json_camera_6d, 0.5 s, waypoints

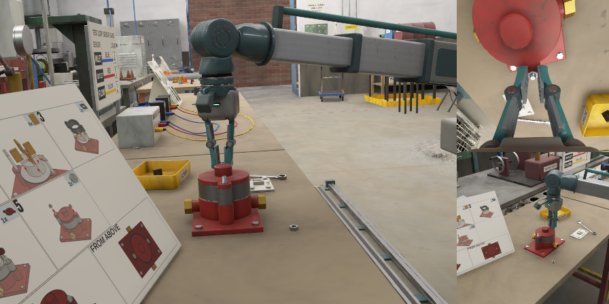R -12 16 974, 6 98 20, -98 2 21, 12. Base. Camera 302, -5 -98 -20
{"arm": {"position": [-0.012, 0.016, 0.974], "rotation": [-0.199, 0.206, -0.958, -0.978, 0.016, 0.207], "gripper": 0.012}, "base": [0.000, 0.000, 0.000]}

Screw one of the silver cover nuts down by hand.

{"arm": {"position": [-0.012, 0.010, 0.973], "rotation": [-0.201, 0.206, -0.958, -0.978, 0.016, 0.208], "gripper": 0.023}, "base": [0.000, 0.000, 0.000]}
